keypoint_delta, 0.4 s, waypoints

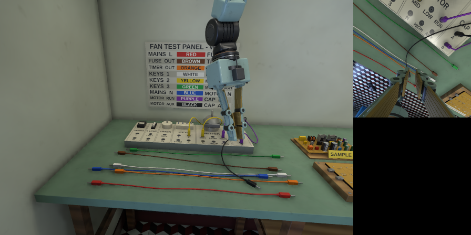R 202 281 580, 16 93 -33, 91 -1 41, 20. Base. Camera 416, 0 36 93, 100 -1 0

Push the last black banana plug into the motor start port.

R448568501569445435560445450 B500500500
